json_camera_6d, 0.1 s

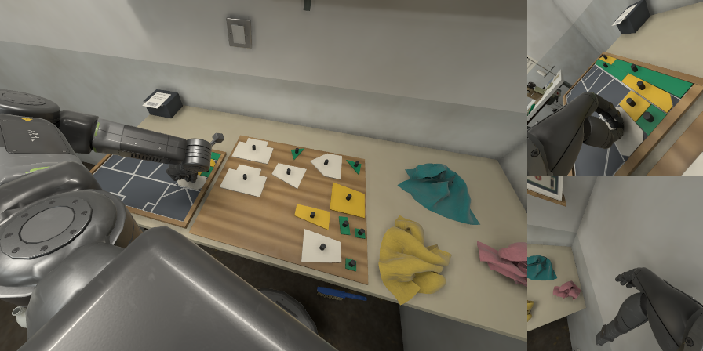R 583 9 -36, 0 61 79, 89 -36 27, 96, tips 15 -12 123, 21 106 124, 4 106 125, -13 107 122, -28 104 102. L -255 10 717, -3 60 80, 85 44 -30, 4, tips 15 -37 124, 24 -57 126, 6 -55 125, -10 -43 55, -22 -42 51. Base. Head 33 52. Camera 601, 0 -61 -79
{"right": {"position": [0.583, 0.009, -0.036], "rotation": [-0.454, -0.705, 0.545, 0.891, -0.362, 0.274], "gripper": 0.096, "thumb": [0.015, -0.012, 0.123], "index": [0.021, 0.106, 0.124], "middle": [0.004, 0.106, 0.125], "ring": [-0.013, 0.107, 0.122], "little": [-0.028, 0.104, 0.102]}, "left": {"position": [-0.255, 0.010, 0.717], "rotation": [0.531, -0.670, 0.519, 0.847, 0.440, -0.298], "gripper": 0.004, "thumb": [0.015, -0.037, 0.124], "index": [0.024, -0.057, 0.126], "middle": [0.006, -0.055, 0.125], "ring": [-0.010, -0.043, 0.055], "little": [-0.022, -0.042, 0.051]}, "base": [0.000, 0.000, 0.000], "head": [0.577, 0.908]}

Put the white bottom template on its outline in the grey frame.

{"right": {"position": [0.583, 0.009, -0.036], "rotation": [-0.454, -0.705, 0.545, 0.891, -0.362, 0.274], "gripper": 0.096, "thumb": [0.015, -0.012, 0.123], "index": [0.021, 0.106, 0.124], "middle": [0.004, 0.106, 0.125], "ring": [-0.013, 0.107, 0.122], "little": [-0.028, 0.104, 0.102]}, "left": {"position": [-0.255, 0.011, 0.718], "rotation": [0.532, -0.670, 0.519, 0.847, 0.440, -0.299], "gripper": 0.007, "thumb": [0.015, -0.036, 0.124], "index": [0.024, -0.059, 0.126], "middle": [0.006, -0.057, 0.125], "ring": [-0.010, -0.044, 0.055], "little": [-0.022, -0.042, 0.051]}, "base": [0.000, 0.000, 0.000], "head": [0.576, 0.907]}
